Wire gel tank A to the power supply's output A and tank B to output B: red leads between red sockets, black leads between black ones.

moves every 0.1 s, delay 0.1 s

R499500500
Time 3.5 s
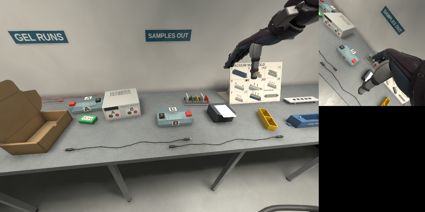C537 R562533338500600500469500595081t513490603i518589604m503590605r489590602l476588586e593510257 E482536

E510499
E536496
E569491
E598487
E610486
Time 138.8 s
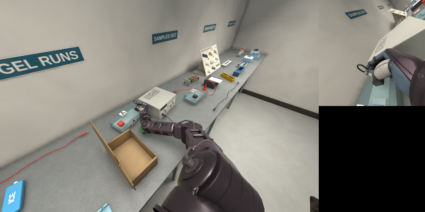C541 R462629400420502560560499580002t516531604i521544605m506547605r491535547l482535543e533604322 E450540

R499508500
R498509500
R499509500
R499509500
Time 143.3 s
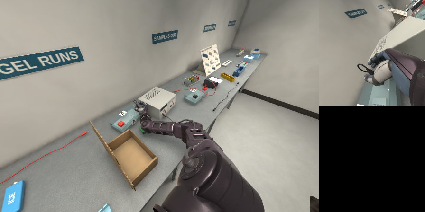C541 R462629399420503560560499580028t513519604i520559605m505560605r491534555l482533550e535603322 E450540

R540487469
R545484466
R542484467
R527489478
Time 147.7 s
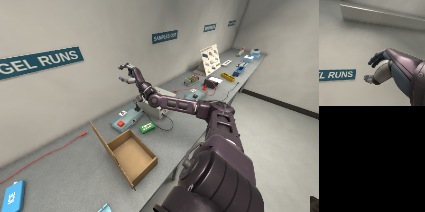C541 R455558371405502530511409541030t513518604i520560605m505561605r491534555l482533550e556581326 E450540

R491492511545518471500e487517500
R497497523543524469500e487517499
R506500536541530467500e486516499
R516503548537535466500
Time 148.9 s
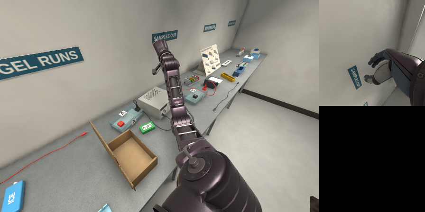C541 R502547421504539592466414537030t513518604i520560605m505561605r491534555l482533550e522598327 E450540

R525522505469513561500e428465502
R520533506472514541500e438457501
R518547506471514517500e453456500
R510556503469508499500e464457499
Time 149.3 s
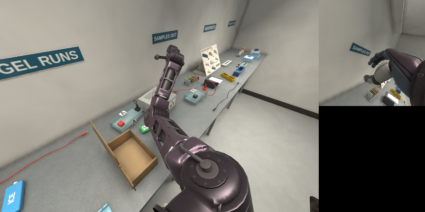C541 R513558424481568571530435570030t513518604i520560605m505561605r491534555l482533550e496587328 E450540

R497556497469502490500e471459498
R483549492471495488500e477463497
R471541487474490487500e479464496
R465533485477485487500e483467495
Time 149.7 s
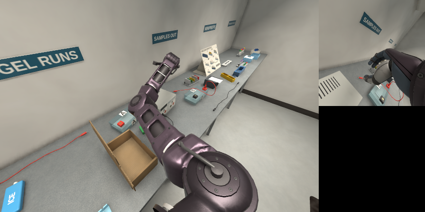C541 R511580422490591539524464590030t513518604i520560605m505561605r491534555l482533550e484572327 E450540

R462525483480483488500e484467493
R462517483483482489500e488470494
R463510483486482490500
R466505484489483491500
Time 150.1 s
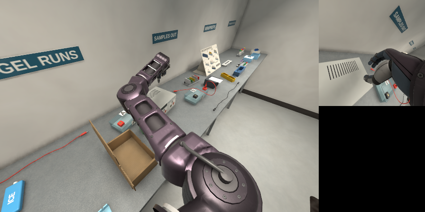C541 R497590416499599514499486599030t513518604i520560605m505561605r491534555l482533550e477560325 E450540

R471502485491485493500
R476500488493487494500
R482498490495490496500
R488498493497493497500
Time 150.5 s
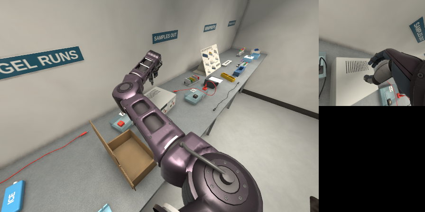C541 R486591411507600503479498598030t513518604i520560605m505561605r491534555l482533550e475557323 E450540

R494498495
hold
hold
R500499499
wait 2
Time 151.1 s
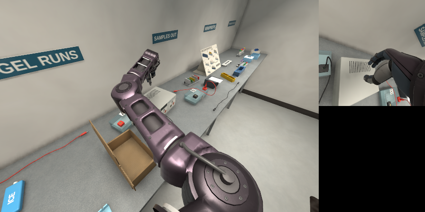C541 R484590410508600502475500597030t513518604i520560605m505561605r491534555l482533550e474557323 E450540

B500502506
B501505518
B503509534
B504512548
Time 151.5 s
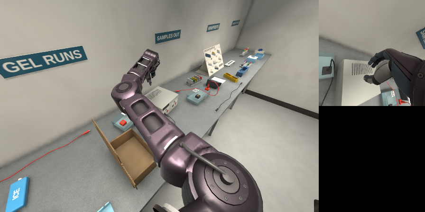C541 R484590410508600502475500597030t513518604i520560605m505561605r491534555l482533550e475557323 E450540

B504516559
B505518567
B505520574
B505521578
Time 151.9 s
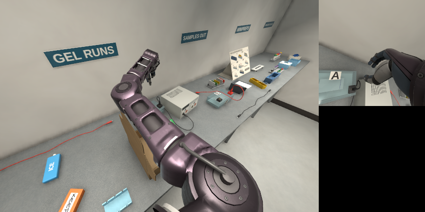C541 R484590410508600502475500597030t513518604i520560605m505561605r491534555l482533550e478557324 E450540

B505521578
B505520575
B505518569
B504516560
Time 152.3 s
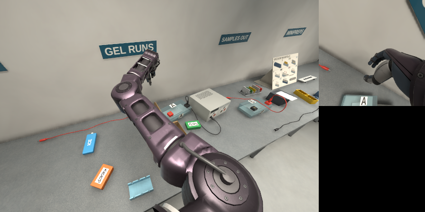C541 R484590410509600502475500597030t513518604i520560605m505561605r491534555l482533550e478557324 E450540

B504514551
B503510537
B502506522
hold
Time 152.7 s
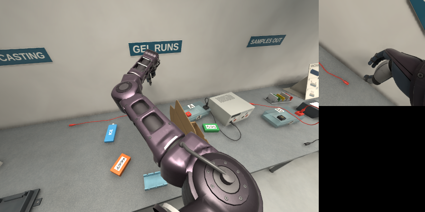C541 R484590410509600502475500597030t513518604i520560605m505561605r491534555l482533550e476557324 E450540

hold
hold
hold
hold
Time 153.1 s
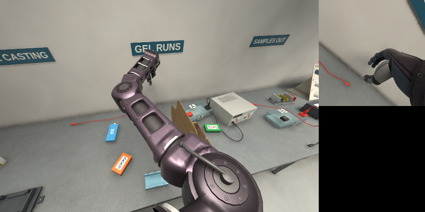C541 R484591410508600502475500597030t513518604i520560605m505561605r491534555l482533550e474557323 E450540

hold
hold
hold
R504509499
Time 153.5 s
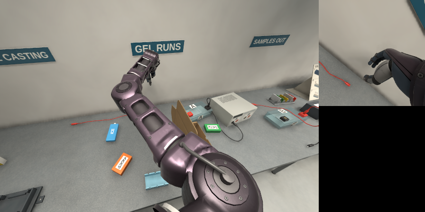C541 R484590410508600502475500597030t513518604i520560605m505561605r491534555l482533550e474557323 E450540

R507521499
R512536500500501500500
R515546501
R517553501
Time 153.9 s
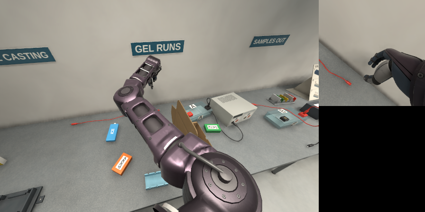C541 R487600410508600502476501597030t513518604i520560605m505561605r491534555l482533550e475561323 E450540

R516554501501501500500
R514552501e511527502
R511550500
R507545499
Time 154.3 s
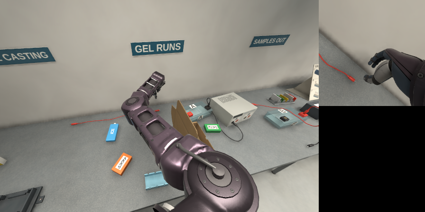C541 R493620411508600502477500597030t513518604i520560605m505561605r491534555l482533550e478573324 E450540

R504541499
R502539499
R500538499
R500532498
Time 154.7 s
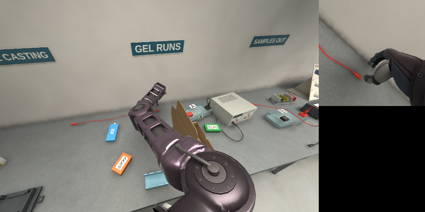C541 R494636412508600502477500597030t513518604i520560605m505561605r491534555l482533550e483581324 E450540

R500523498
R500512498
hold
R500500499
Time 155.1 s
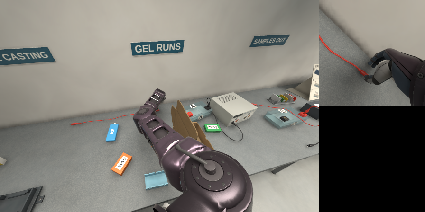C541 R494644412508600502477500597030t513518604i520560605m505561605r491534555l482533550e486586324 E450540

hold
hold
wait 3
R501497498
hold
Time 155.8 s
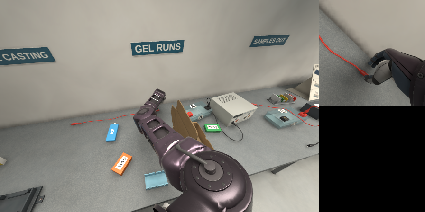C541 R494645412508600502477500597030t513518604i520560605m505561605r491534555l482533550e487587324 E450540

hold
hold
R501508499
R501516499
R501523499
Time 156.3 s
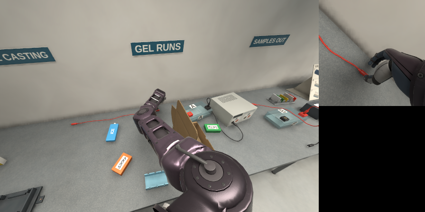C541 R494645412508600502477500597030t513518604i520560605m505561605r491534555l482533550e487587324 E450540

R501521499
R501514499
R501505499
hold
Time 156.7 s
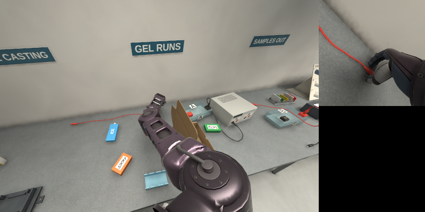C541 R494652412508600502477500597030t513518604i520560605m505561605r491534555l482533550e491590325 E450540

Ri499501500
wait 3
R500500498t500504500i500497500m500495500
hold
Rt500504500i500496500m500495500
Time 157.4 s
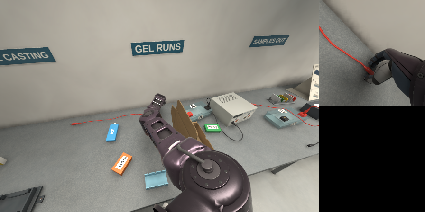C541 R494652412508600503477499597028t513519604i520560605m505560605r491534555l482533550e492590325 E450540

Rt500503500i500496500m500495500
R500500498t500503500i500496500m500495500
Rt500503500i500496500m500495500
Rt500503500i500496500m500495500
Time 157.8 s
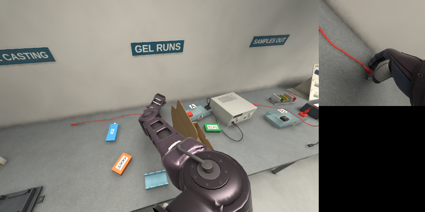C541 R494652412508600503477499597019t513523604i520557605m505553605r491534555l482533550e491590325 E450540

Rt500503500i500495500m500495500
Rt500504500i500495500m500495500
Rt500499500i500495500m500500499
Ri500495500m500501499
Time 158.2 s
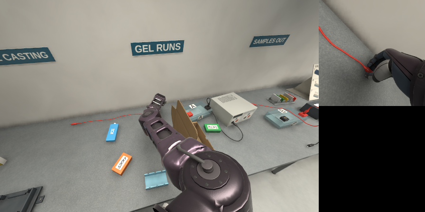C541 R494652412508600503477499597012t513526605i520553605m505548606r491534555l482533550e491590325 E450540

Ri500494500
Ri500494500
Ri500493499
Rt500504500i499497499m500499500
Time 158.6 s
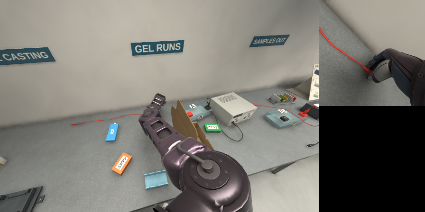C541 R495652412508600503477499597012t513524604i520548606m505549605r491534555l482533550e491590325 E450540

Rt501510498i499497498m500497499r500500499l500500499
Rt501514496i498496498m499495498r500500497l500500498
Rt502513496i498495498
Ri498493498m500494498r500500498l501500498
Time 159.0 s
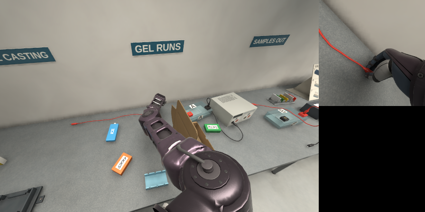C541 R494652412508600502477500597009t512526604i520546605m505548605r491534554l482533549e491590325 E450540

Rr500500498l501501498
Rm500495498r500500498
Rt502512496r500500498l500500498
hold
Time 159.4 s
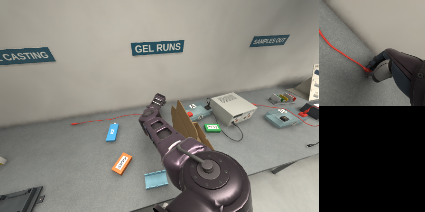C541 R494652412508600502477500597008t512526604i520546606m506547605r492534551l483534546e491590325 E450540

Rr500500498l500500498
hold
hold
Rr500501499l500501499
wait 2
R500497498
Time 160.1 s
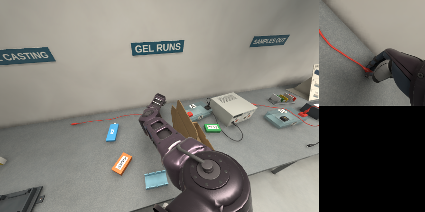C541 R494652412508600502477500597008t512526604i520546606m505547605r492534548l482534543e491590325 E450540

R500491498r500501499l500501499
R500478499e489487500
R500465499
R500453498
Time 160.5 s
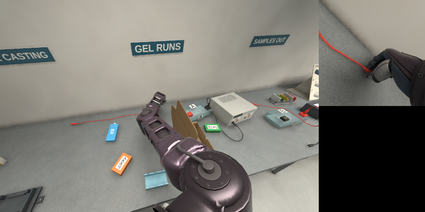C541 R494650412508600502477500597008t513526604i520547606m505547605r492535548l482535543e489589324 E450540

R499447498
R497443498
R494444497
R491444496e485470500
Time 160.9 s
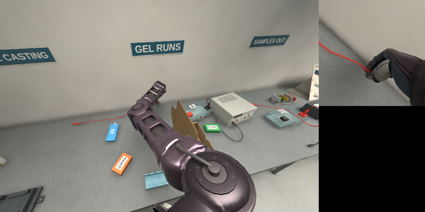C541 R494629412508600502477500597008t513526604i520547606m505547605r492535547l482535542e482580324 E450540

R489444496e487468500
R488444496e489468499
R488444495e491468499
R488444495
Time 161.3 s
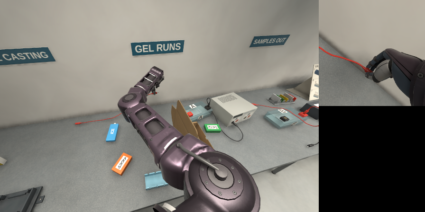C541 R490608411508600502477500597008t513526604i520547606m505547605r492535547l482535542e477569323 E450540

R488446496
R490455496
R493466497
R496480497
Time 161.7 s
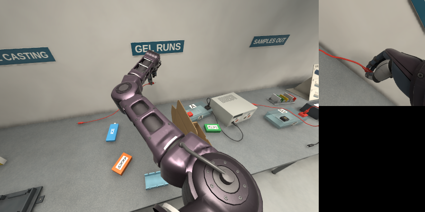C541 R486589410509600502477500597008t513526604i520547606m505547605r492535547l482535542e474558323 E450540

hold
hold
hold
hold
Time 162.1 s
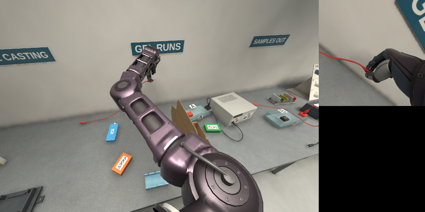C541 R485586409508600502477500597008t513526604i520547606m505547605r492535547l482535542e474555323 E450540

hold
hold
B496497500
B488491500
B479484500
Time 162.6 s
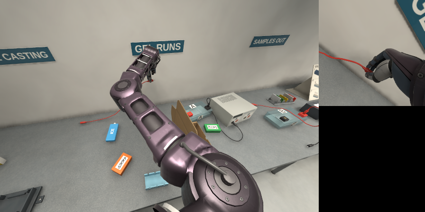C541 R485586409509600502477500597008t513526604i520547606m505547605r492535547l482535542e475555323 E450540

B471478500
B463473500
B456468500
B452464500
